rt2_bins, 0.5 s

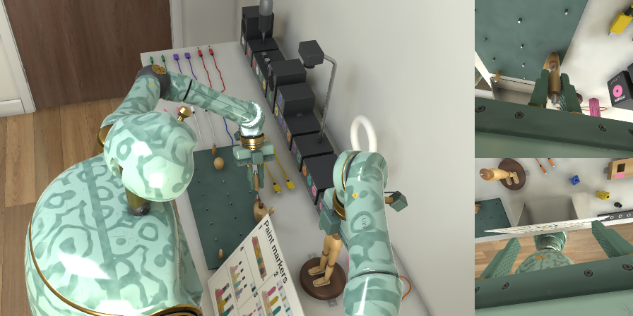R 411 -131 455, 0 0 -100, 0 -100 0, 110. L 449 344 104, -3 -47 -88, 100 -8 1, 17. Base. Camera 1 -618 1322, 26 64 -72, 94 -33 4

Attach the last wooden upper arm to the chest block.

0 128 128 128 128 128 128 0 127 126 124 126 128 128 255 128 128 128
